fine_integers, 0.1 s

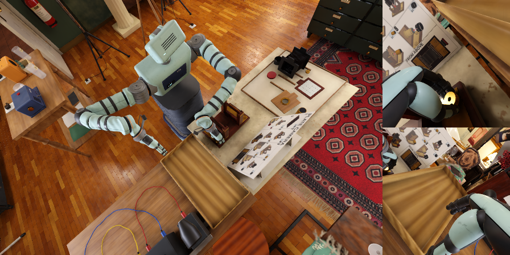R 458 -342 254, 0 0 -100, 99 17 0, 81, tips 13 -10 103, 18 89 104, 3 90 105. L 578 -62 39, 0 1 -100, -98 -20 0, 16, tips 11 -25 104, 21 -54 106, 5 -54 105. Base. Camera 872 -261 1037, -43 12 -89, 63 75 -20
45836,-34191,25381,20205,24045,6,8060,1261,-1034,10330,1781,8899,10427,340,8963,10528,57843,-6183,3929,-24307,19873,92,1648,1139,-2489,10443,2065,-5404,10552,517,-5388,10514,0,0,0

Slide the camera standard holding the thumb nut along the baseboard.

45828,-34190,25385,20198,24037,-2,8060,1258,-1031,10331,1785,8896,10429,337,8961,10529,57852,-6225,3949,-23773,20618,33,170,978,-4667,9635,1852,-4309,10153,477,-4489,10115,7,-22,-2
